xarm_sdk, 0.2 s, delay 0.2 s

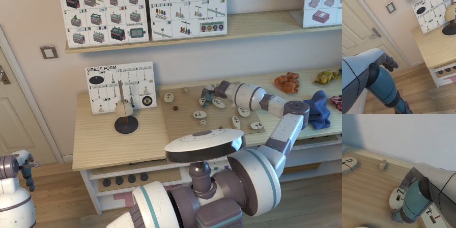R 864 -432 831, 11 28 -95, 95 -33 1, 40, tips 22 17 153, 21 102 154, 9 54 83. L 503 597 1106, 0 0 -100, -100 0 0, 119, tips 22 14 152, 30 -130 154, 6 -130 154. Base. Camera -305 301 2150, 63 -27 -73, -38 -92 1
right.set_servo_cartesian([863.8, -431.7, 831.2, 179.4, -17.5, 71.2])
right.set_gripper_position(287)
right.move_thumb(21.7, 17.5, 152.9)
right.move_index(21.3, 102.0, 154.4)
right.move_middle(8.9, 54.2, 83.1)
left.set_servo_cartesian([502.9, 596.7, 1105.8, -179.9, -0.2, -90.1])
left.set_gripper_position(850)
left.move_thumb(21.5, 13.7, 151.9)
left.move_index(29.9, -129.7, 153.6)
left.move_middle(5.8, -130.2, 154.5)
base.move(0.0, 0.0, 0.0)

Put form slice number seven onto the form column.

right.set_servo_cartesian([862.8, -430.1, 832.4, 179.4, -17.6, 57.1])
right.set_gripper_position(182)
right.move_thumb(22.4, 31.8, 151.2)
right.move_index(22.7, 87.2, 153.5)
right.move_middle(8.9, 55.2, 79.2)
